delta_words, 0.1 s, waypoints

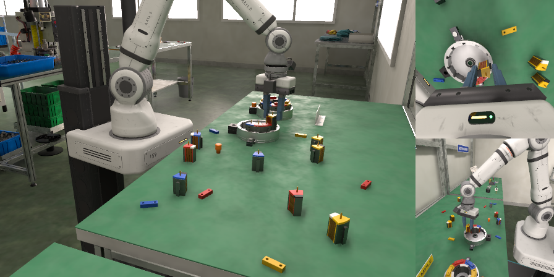R 204 312 1049, 0 100 -1, 80 0 -60, 33. Base. Camera 389, 0 35 94, 100 -1 0

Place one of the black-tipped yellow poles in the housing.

R right 2 down 2 near 2 tipaway 0 close 33 B501500500
